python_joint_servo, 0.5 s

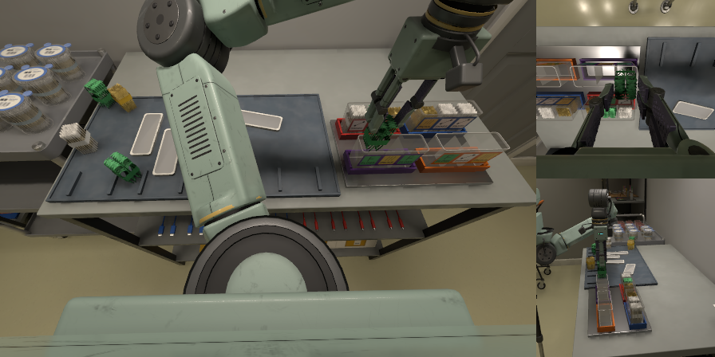R joints -24 109 58 115 58 109 78, 506 -225 159, 0 0 -100, 0 100 0, 38. Torso joints 570. Base. Head -1 60. Camera 223 -1 433, 50 -1 -87, -2 -100 0
arm.servo_j([-0.419, 1.900, 1.015, 2.001, 1.009, 1.900, 1.365])
arm.gripper.move(0.038)
torso.move(0.570)
base.move(0.000, 0.000, 0.000)
head.move(-0.019, 1.046)

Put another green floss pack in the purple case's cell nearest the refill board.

arm.servo_j([-0.468, 1.897, 1.119, 2.096, 1.051, 1.773, 1.384])
arm.gripper.move(0.036)
